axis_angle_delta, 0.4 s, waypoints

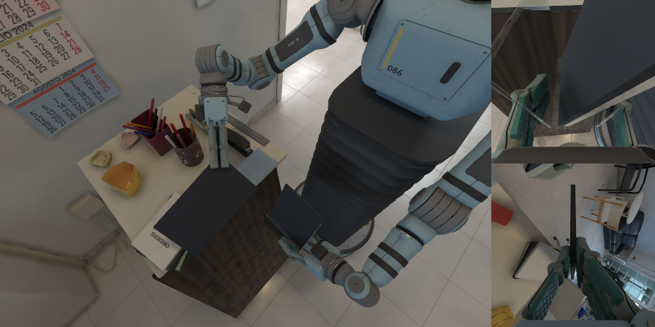R 486 -231 1172, 53 52 -67, 30 63 72, 7. L 440 -1 907, -7 -82 -56, -100 8 1, 70. Camera 624 60 1661, -31 -41 -86, -71 70 -8

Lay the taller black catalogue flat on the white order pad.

right position: 2.7 -1.6 -0.8; rotation: -0.76 -0.63 0.18 31.4; gripper: 0.0
left position: 0.0 0.0 0.1; rotation: -1.00 0.06 0.02 0.3; gripper: 6.0
